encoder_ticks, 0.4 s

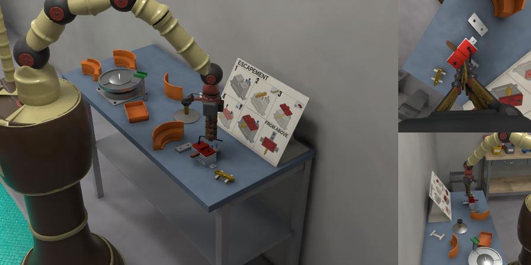R joints 35 38 29 74 0 40 4, 568 -378 113, -1 1 -100, 64 77 0, 0. Torso joints 389. Base. Camera -356 -1878 1380, 41 71 -58, 86 -51 -1
2448,2477,2381,2885,2050,2500,2096,0,389,0,0,2048

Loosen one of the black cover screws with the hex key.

2434,2534,2348,2833,2058,2622,2060,17,389,0,0,2048
